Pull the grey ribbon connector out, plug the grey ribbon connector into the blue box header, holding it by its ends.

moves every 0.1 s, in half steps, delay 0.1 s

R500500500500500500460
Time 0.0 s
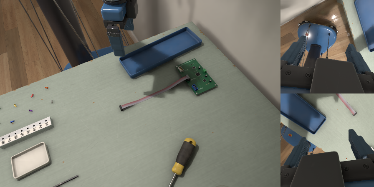C555 R479605365500600500479500402094e428569422 L512595450500600500479500402094e464560510

R512500501500494500460
R534498498500488500460
R558498496500480500460
R580498495500472500460
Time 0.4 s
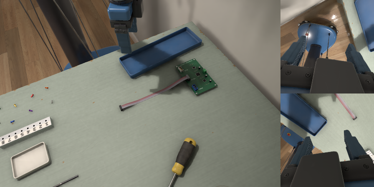C555 R486605365500600500488500401060e432568420 L512595451500600500479500402094e464560510

R594498496500470500472
R597498494500470500500
R595498494500468498500
R595496494500468498500
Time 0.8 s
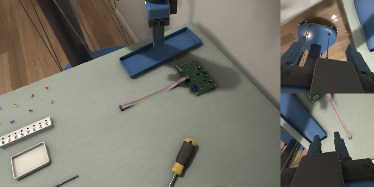C555 R507605363499600500512500401032e446562412 L512596450500600500479500402094e464560510

R590494495500468498500
R582494497500470498500
R566496496500472500500
R550496497498478500500
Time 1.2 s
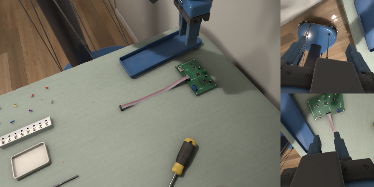C555 R525604362499600500535501406032e460553407 L512595450500600500479500402094e464560510

R530498498498486498500
hold
R500498500
hold
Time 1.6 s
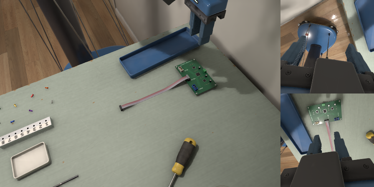C555 R529604362500600500540500409032e462551406 L512596450500600500479500402094e464560510

hold
R500504500 L500504500
R500514500e500514498 L500514500e500516500
R500530500e500532498 L500530502e500534500
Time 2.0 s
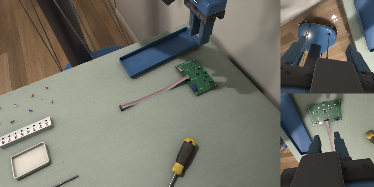C555 R529605362500600500540500408032e462552406 L512597450500600500479500402094e464561510

R500542500e500542498 L500542502e500542500
R500550500e500540500 L500550500e498542502
R500546500e500538500 L500546500e498540502
R500538500e500538500 L500540500e500540500
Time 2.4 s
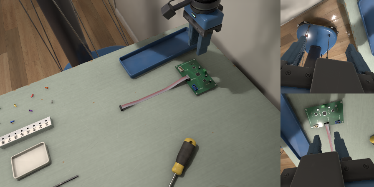C555 R529616362500600500540500408032e462561406 L512607451500600500479500402094e464571510

R500538500e500540500 L500538500e500540500
R500538500e500540500 L498538500e500540500
R498538500e500540500 L498536500e500540500
R500538500e500540500 L500538500e500540500
